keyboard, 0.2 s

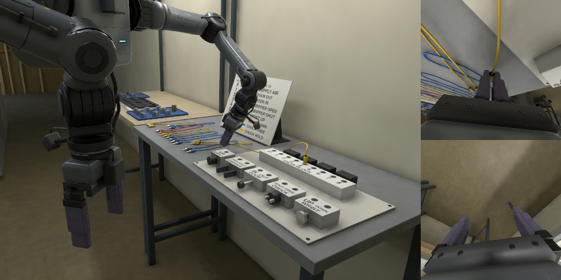R -185 298 477, 0 100 0, 23 0 97, 94. L 64 407 1270, -37 91 19, -46 1 -89, 11. Base. Camera 456, 0 30 95, 100 -1 0

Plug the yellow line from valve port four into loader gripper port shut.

L> d3 r36 s10 k3 q1 l6 x11
